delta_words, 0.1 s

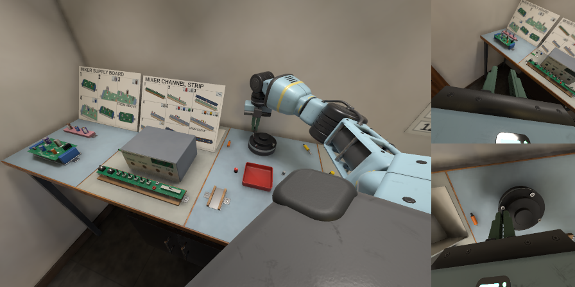R 181 436 639, 1 100 0, 98 -1 -21, 4. L -565 271 43, -29 41 86, 95 0 31, 25. Base. Head -40 40. Camera 534, 0 64 77, 100 0 0

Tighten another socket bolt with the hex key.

R right 1 down 7 tipaway 0 close 4 L right 0 E501500
